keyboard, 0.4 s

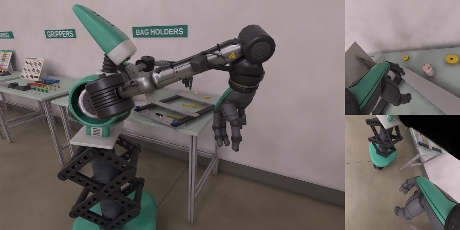R 128 241 404, 7 94 -34, -18 35 92, 44, tips 15 17 124, 24 76 125, 6 77 126, -10 40 66, -22 39 60. L 125 418 1596, 0 100 1, 28 1 -96, 54, tips 15 -12 124, 24 -81 125, 6 -81 125, -10 -40 66, -22 -39 59. Base. Camera 545, -1 38 92, 100 2 0

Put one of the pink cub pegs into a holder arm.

L> x1 B 55 42 0.1
